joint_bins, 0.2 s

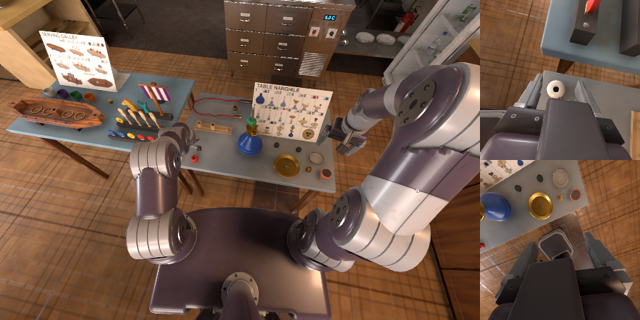R joints 22 0 24 112 0 36 -1, 378 -317 397, 13 -5 -99, -36 -93 0, 94. L joints 8 69 47 32 -65 43 129, 526 390 74, 7 63 -77, 99 -12 0, 66. Torso joints 775. Base. Camera 9 2 933, 49 2 -87, 4 -100 0

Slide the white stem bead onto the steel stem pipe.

128 128 128 128 128 128 128 255 128 129 126 128 130 129 126 178 128 128 128 128
